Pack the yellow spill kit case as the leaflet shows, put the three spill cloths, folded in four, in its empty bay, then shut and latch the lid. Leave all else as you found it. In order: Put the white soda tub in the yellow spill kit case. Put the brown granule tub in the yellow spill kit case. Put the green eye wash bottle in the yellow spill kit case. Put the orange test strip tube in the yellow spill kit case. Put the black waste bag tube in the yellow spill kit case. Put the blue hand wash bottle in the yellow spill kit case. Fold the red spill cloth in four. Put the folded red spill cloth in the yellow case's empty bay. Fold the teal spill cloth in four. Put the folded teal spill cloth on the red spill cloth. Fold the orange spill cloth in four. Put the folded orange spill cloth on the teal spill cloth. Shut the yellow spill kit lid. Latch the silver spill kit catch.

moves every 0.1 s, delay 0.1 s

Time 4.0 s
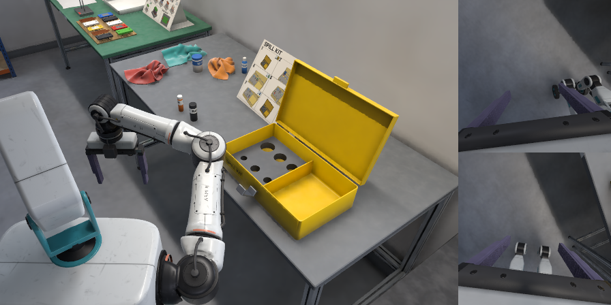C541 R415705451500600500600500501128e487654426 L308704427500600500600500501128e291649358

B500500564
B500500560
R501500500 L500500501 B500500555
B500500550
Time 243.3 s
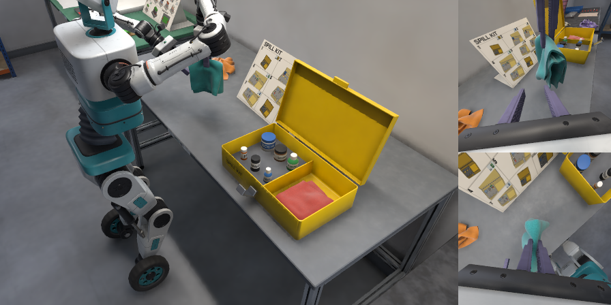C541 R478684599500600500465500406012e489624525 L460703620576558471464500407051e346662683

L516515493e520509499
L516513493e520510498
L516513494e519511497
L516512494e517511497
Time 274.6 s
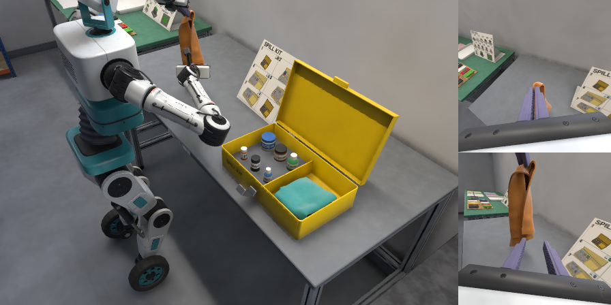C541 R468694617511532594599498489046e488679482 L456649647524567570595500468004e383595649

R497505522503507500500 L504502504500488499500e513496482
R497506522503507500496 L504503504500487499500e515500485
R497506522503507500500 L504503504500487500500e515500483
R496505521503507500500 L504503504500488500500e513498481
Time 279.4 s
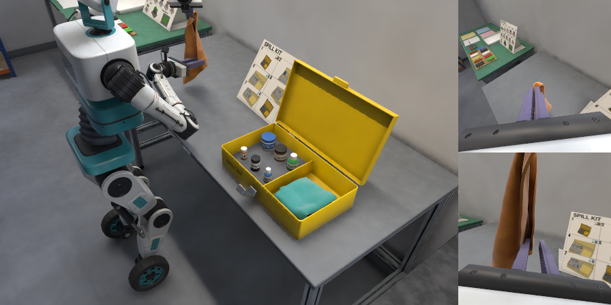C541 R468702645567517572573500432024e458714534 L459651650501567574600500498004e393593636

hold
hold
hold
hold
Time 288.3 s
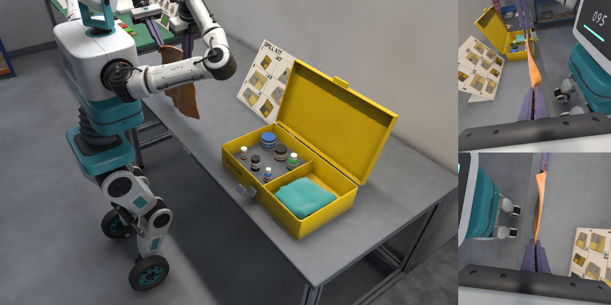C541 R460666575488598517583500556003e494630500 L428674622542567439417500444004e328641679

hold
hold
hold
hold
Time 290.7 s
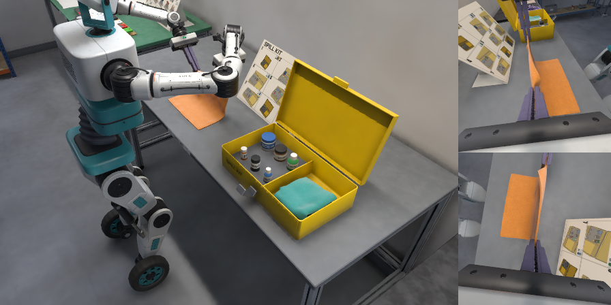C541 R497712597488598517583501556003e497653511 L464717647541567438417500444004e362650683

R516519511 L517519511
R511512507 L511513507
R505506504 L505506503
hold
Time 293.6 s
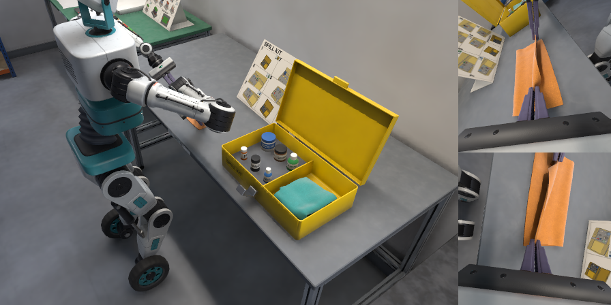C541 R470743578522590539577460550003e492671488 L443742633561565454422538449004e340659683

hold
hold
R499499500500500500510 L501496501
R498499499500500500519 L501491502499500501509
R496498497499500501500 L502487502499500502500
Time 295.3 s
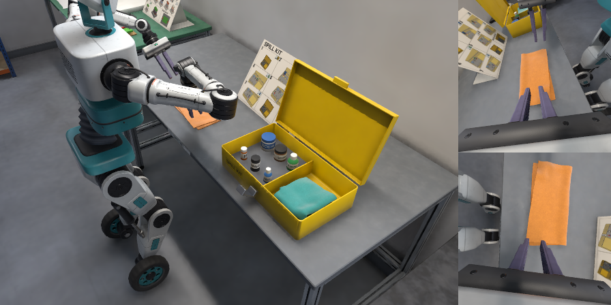C541 R464730578504597525589485543036e495663493 L435719641551571452420520443022e328652680

R499482517497516505506 L492488518501494509512
R499482517497516505500 L492487518501494510500
R499482518498516505506 L493487518501494510506e502491500
R498483517498516505500 L493487517501494509500
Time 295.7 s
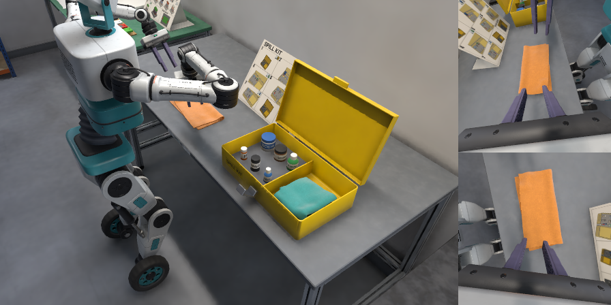C541 R464722586502598521598493521048e497659504 L431714649545579457424509436048e327650680

R499483516498515504500 L492487516502495509500
R499487513498512503500 L493490513501496507500
R499491509499508502500 L496494509501497505500
R500496505500504501500
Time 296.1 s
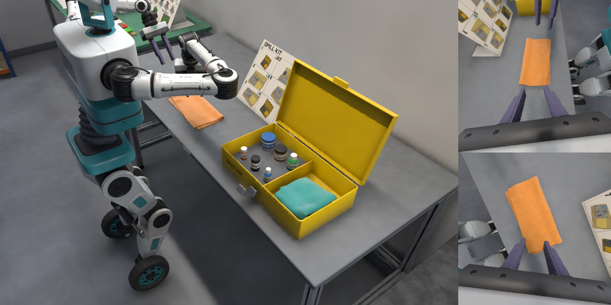C541 R463715593500599517600500500048e497656514 L428709656538585462428501430048e327647680

R500499501500501500503 L500499500500500501503
hold
hold
hold
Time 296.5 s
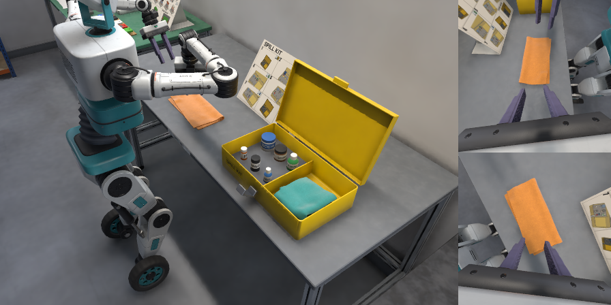C541 R463714593501599517600500498051e497656515 L428708656537585462428500430048e328647680

hold
hold
hold
R500503503500504501500
R500506507499509501507
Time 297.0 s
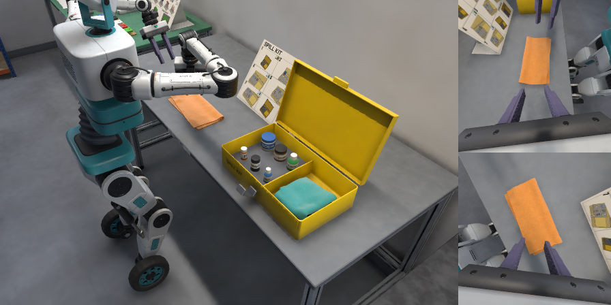C541 R463714593501598517600500498051e497656515 L428708656537585462428500430051e328647680

R500509510498513501500
R500511513497516501511
R499512514497517502500
R499512514498517502505
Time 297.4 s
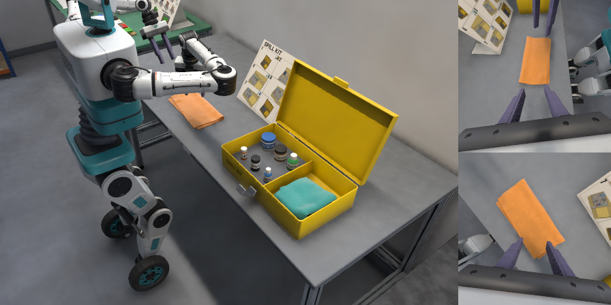C541 R463719598502599513597501477062e496657521 L428708656537585462428500430051e328647680

R499512513498517501500
R499512513497517501505
R499512514497517501500
R499512514498517501505
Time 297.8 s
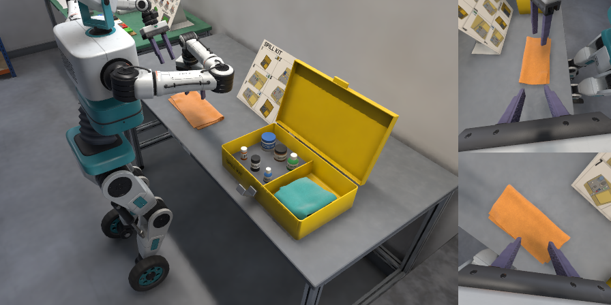C541 R462724604502600508588502452072e493660529 L428708656537585462428500430051e328647680

R499512513498517502500
R499512513498517502505
R499512514498517501500e493504515
R498512514498517501504e492504516
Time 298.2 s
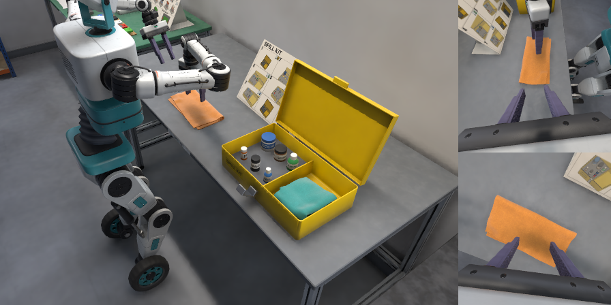C541 R462730610501600504572502431082e490663537 L428708656537585462428500430051e328647680

R499512512498517501500e492505515
R499515510498516501500
R499521507499510501500
R499526505
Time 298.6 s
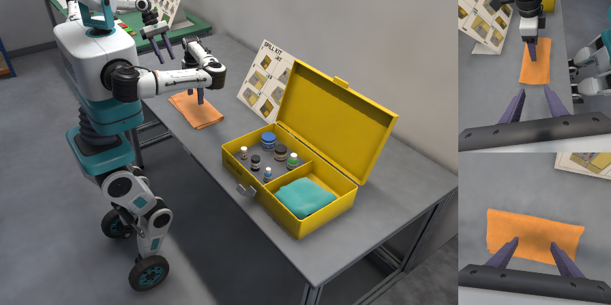C541 R461736615500600500553500415086e486666543 L428708656537585462428500430051e328647680

R500525502
R500520501
R500513500
R500507500
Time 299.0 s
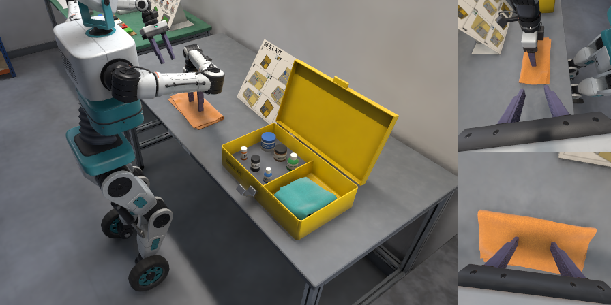C541 R461746615500600500553500415086e484671544 L428708656537585462428500430051e328647680

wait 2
R500501500500500500490
R500501500500500500490
R500501500500500500490
hold
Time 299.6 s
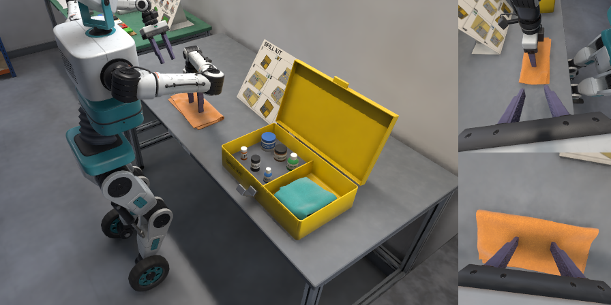C541 R461747616500600500553500415080e484672544 L428708656537585462428500430051e328647680

R500501500500500500503
hold
R500501500500500500496
hold
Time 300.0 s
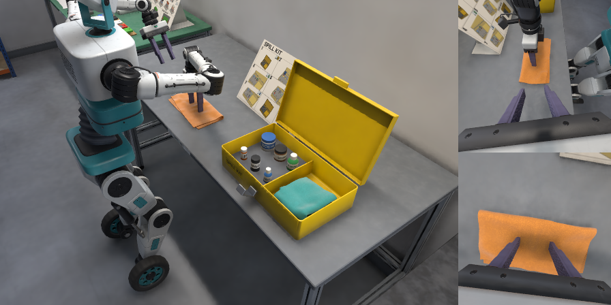C541 R461747616500600500553500415079e484672544 L428708656537585462428500430051e328647680

hold
hold
R500501500500500500492
hold
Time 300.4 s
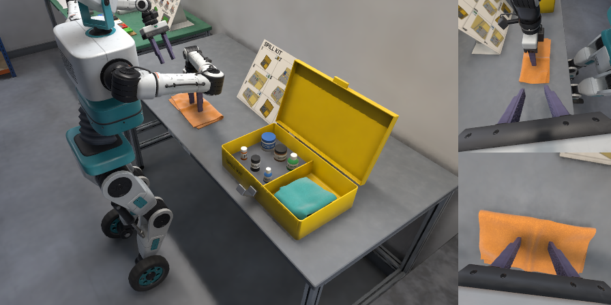C541 R461747616500600500553500415064e484672544 L428708656537585462428500430051e328647680

hold
hold
R500501499499500500493
hold
hold
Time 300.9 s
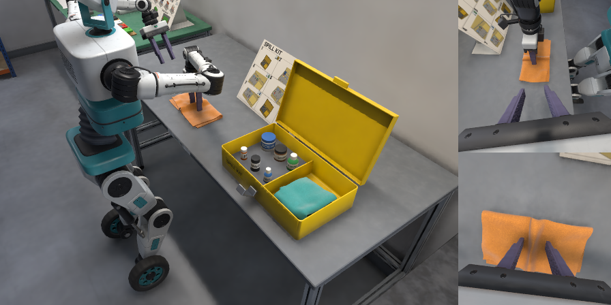C541 R461747616500600500553500415058e484672544 L428708656537585462428500430051e328647680

R500501500500500500493
hold
R500501499500500500493
hold
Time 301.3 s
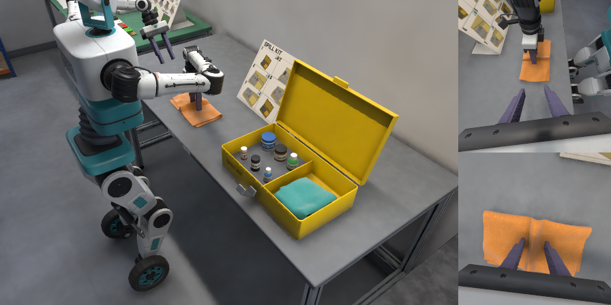C541 R461747616500600500553500415044e484672545 L428708656537585462428500430051e328647680

hold
R500501500500500501494
hold
hold
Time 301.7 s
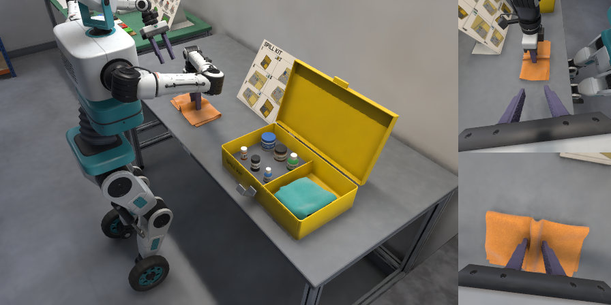C541 R461747616500600500553500415038e484672544 L428708656537585462428500430051e328647680

R501501499500500500493
hold
R500501500
R500501500499500500493
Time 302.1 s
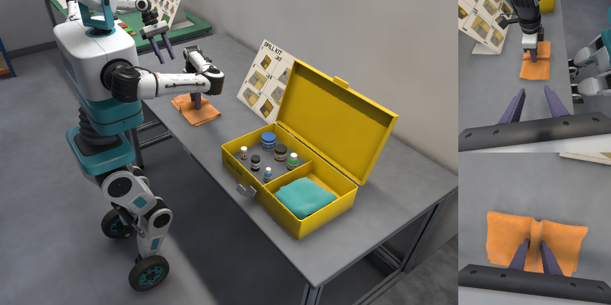C541 R461747616500600501553501415032e484672544 L428708656537585462428500430051e328647680

hold
hold
hold
R500501500500500500492
hold
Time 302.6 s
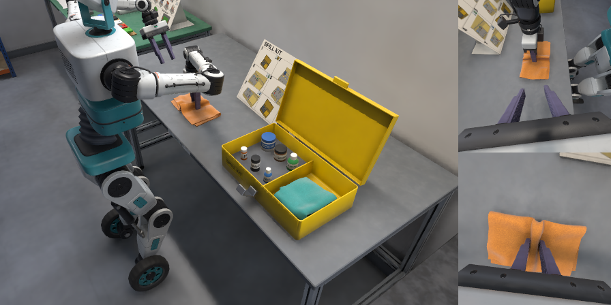C541 R461747616500600500553500415019e484672544 L428708656537585462428500430051e328647680

hold
hold
R500501499500500500492
hold
R500501500
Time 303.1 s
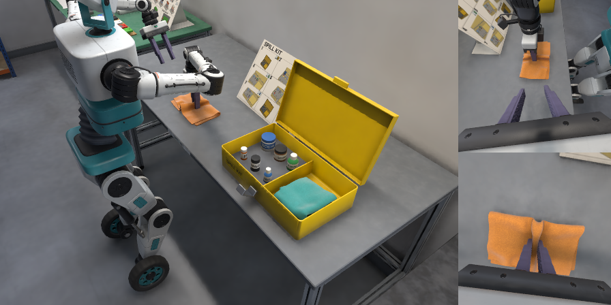C541 R461747616500600500552500415014e484672544 L428708656537585462428500430051e328647680

hold
R500501500500500500493
hold
hold
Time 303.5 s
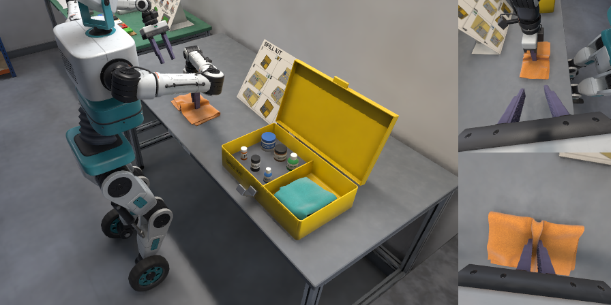C541 R461747616500600500552500415012e484672544 L428708656537585462428500430051e328647680

hold
R500501500500500500494
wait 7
R500495500
R500489500
R500482500
R500477499e503485502
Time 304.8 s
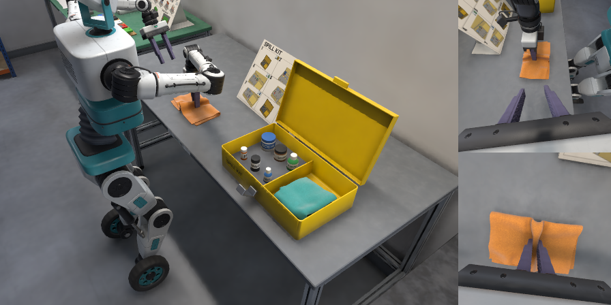C541 R461744616500600500552500415012e485671544 L428708656537585462428500430051e328647680

R500473499
R501470498499499500500
R503465496499497500500
R505461494500496500500
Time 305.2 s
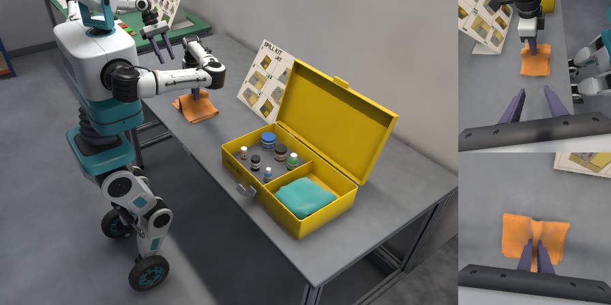C541 R461733615500600500553500415012e486665544 L428708656537585462428500430051e328647680

R506459493500496500500
R506459492499496500500
R508461488499495500500
R511463483500494500500e508480485
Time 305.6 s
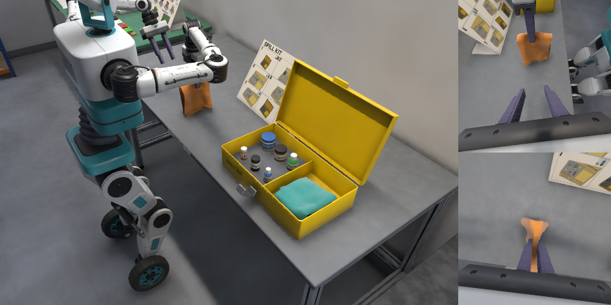C541 R464713612500600500558500419012e489655540 L428708656537585462428500430051e328647680

R516468474500491500500e511482476 Le500499500
R520474467500488500500e512481467
R522479462500488500500e511480461
R523481460500488500500e509485458 Le500499500
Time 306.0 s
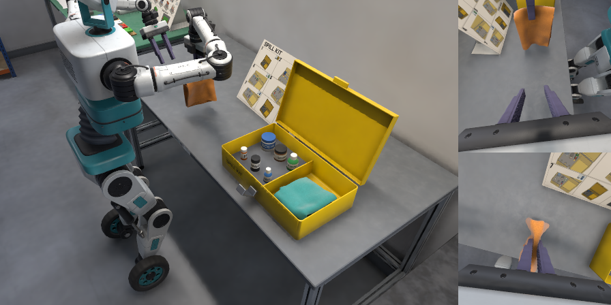C541 R471701602500600501568501426012e493649531 L428708656537585462428500430051e328647680

R524483459499488499500e507491458
R525484460499488499500e504487457
R524484460500488500500e501488455
R523483460500488500500e499494457
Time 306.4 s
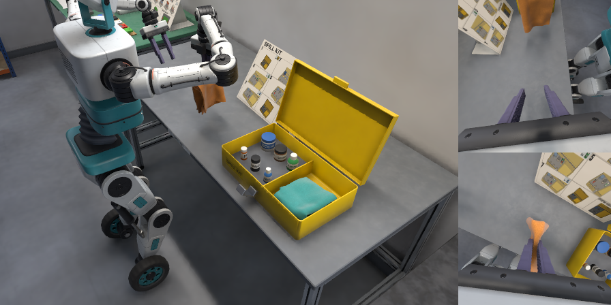C541 R481693584501600502580500440012e496643511 L428708656537585462428500430051e328646680

R523483460500488499500e496496461
R524484460499487499500e494494461
R525486460500487499500e491492461
R523488462500488499500e490495464
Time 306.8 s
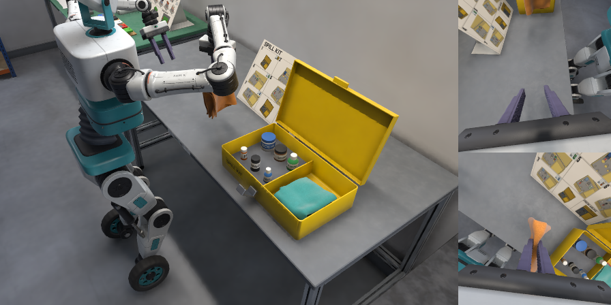C541 R492686566501600503590500456012e495640492 L428708656537585462428500430051e328647680

R514493476
R505498493499498500500
R501500501499499500500
hold
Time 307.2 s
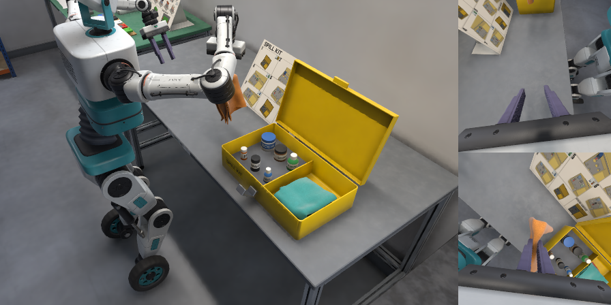C541 R498683556501600504594500465012e492639482 L428708655537585462428500430051e328647680

L500500500
R501500498500499499500
R510498484500494498500
R522496468500489497500
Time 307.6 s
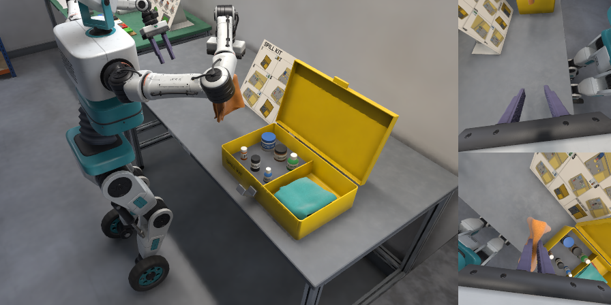C541 R498683556502600503594499466012e492639482 L428708656537585462428500430051e328647680

R528496459501487496500
R528498458501486495500
R528498459500486495500
R528498459499486495500
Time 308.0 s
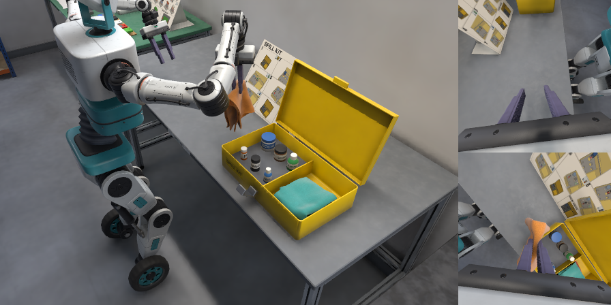C541 R509681540507600506599494484012e487643469 L428708656537585462428500430051e328647680

R529498459499486495500
R529498459500486495500
R528499459500486495500
R528499460500486495500
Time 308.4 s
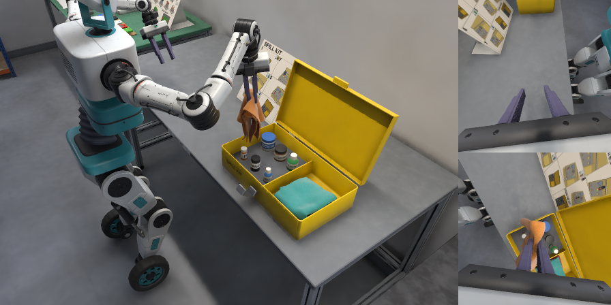C541 R522681522512599508599488504012e480646458 L428708656537585462428500430051e328647680

R529498460500486495500
R529499460500486495500
R530501460500488493500
R531502461501490491500
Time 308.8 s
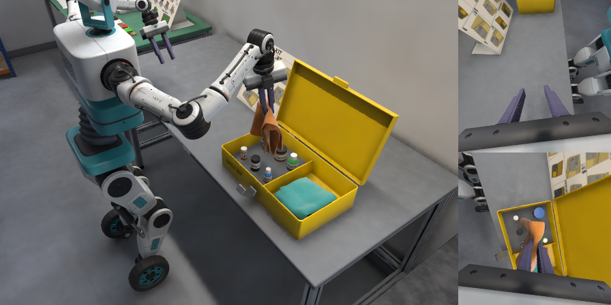C541 R535680504516598512595482524011e474648451 L428708656537585462428500430051e328647680

R532503462502490491500
R532503462501490491500
R532504462501491490500
R532504463502491490500
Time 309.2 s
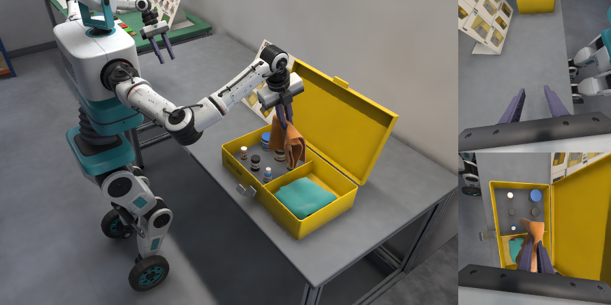C541 R548682487525595517588470537011e470649447 L428708656537585462428500430051e328647680

R533505464502490490500
R535507467502490489500
R533512480504493488500
R530516495506497486500
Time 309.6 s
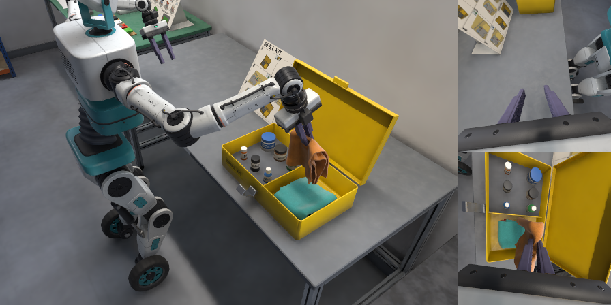C541 R563684471535590525577457548011e470650447 L428708656537585462428500430051e328647680

R528519506508499485500
R525521512509500486500
R519517512507500489500
R512511509505500492500
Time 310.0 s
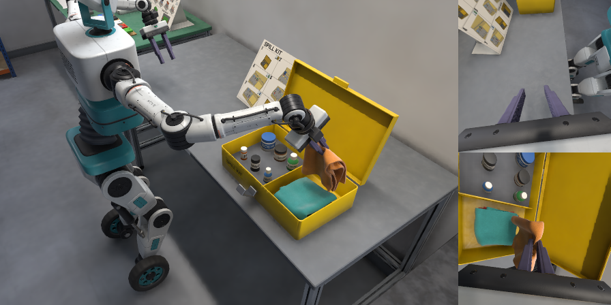C541 R575693471551579535565439544011e467651445 L428708656537585462428500430051e328647680

R505505506
R501502503502500498500
hold
hold
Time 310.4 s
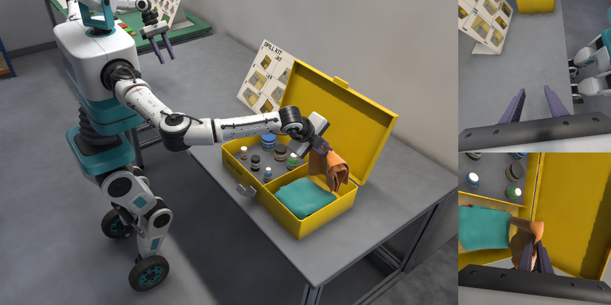C541 R578696474556573538561432541011e465652443 L428708656537585462428500430051e328647680

hold
hold
R500499501
hold
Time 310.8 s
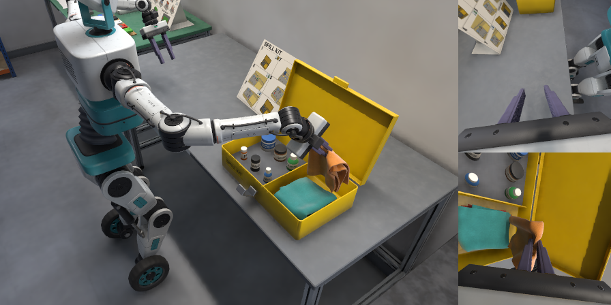C541 R578696474556573538561432541011e465652443 L428708656537585462428500430051e328647680

R501499501
hold
hold
hold
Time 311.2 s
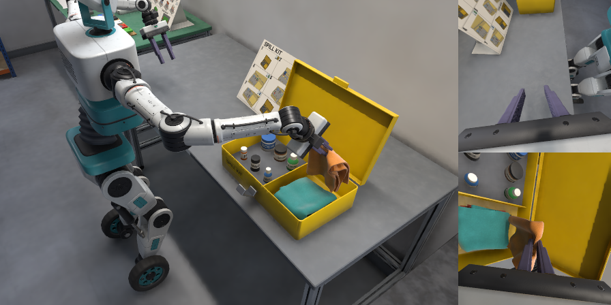C541 R578696474556573538561432541011e466652444 L428708656537585462428500430051e328647680

hold
hold
hold
hold
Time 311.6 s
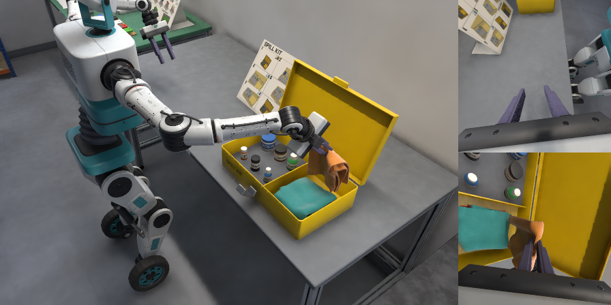C541 R578696474556573538561432541011e466652444 L428708656537585462428500430051e328647680

hold
hold
hold
hold
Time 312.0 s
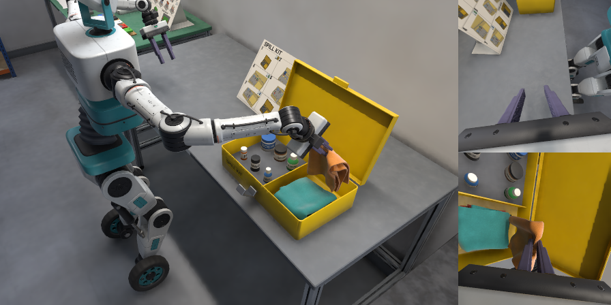C541 R578696474556573538561432541011e466652444 L428708656537585462428500430051e328647680

hold
hold
hold
hold
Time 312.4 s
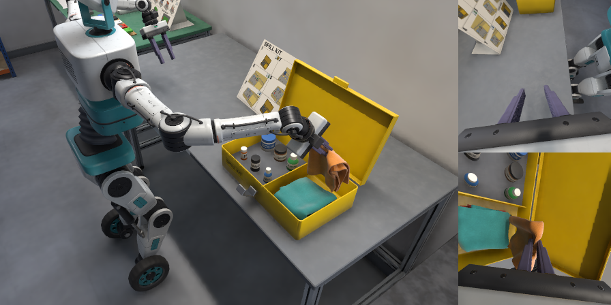C541 R578696474556573538561432541011e466652444 L428708656537585462428500430051e328647680

hold
R500505502501500498500
R501511503502500497500
R499516502502500497500
R496517500503500496500
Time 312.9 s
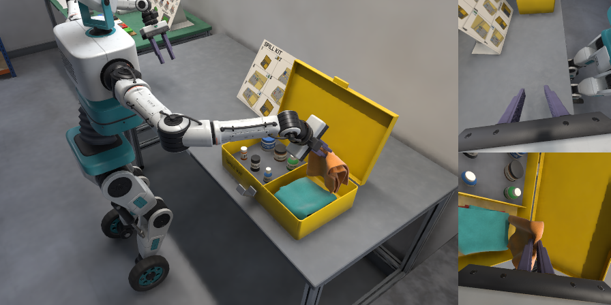C541 R578699475558571539559430540011e465652443 L428708656537585462428500430051e328647680

R490514495503500495500
R485510490503500496500
R482508489
R482508489501499499500
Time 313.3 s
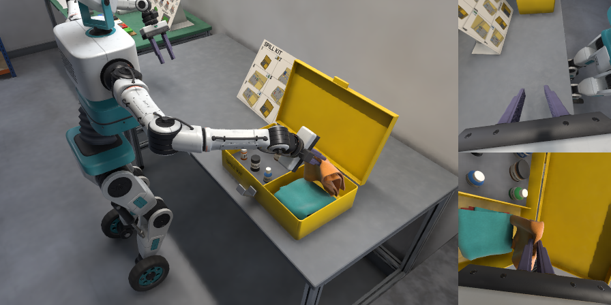C541 R574705472562567542555425537011e458651439 L428708656537585462428500430051e328647680

R482510489
R483511488500500501500
R483513489499500502500
R484515489498500503500
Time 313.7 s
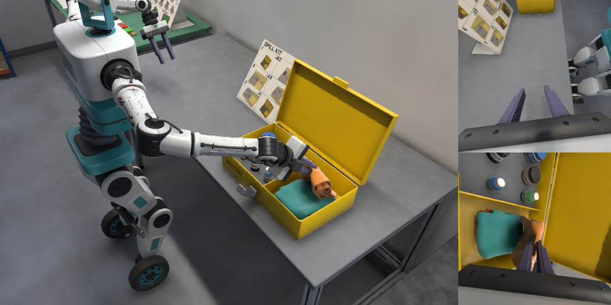C541 R565710466561567542556426538011e450649435 L428708656537585462428500430051e328647680

R484516490497500504500
R485517490496500505500
R486519490496500506500
R488520492496500506500
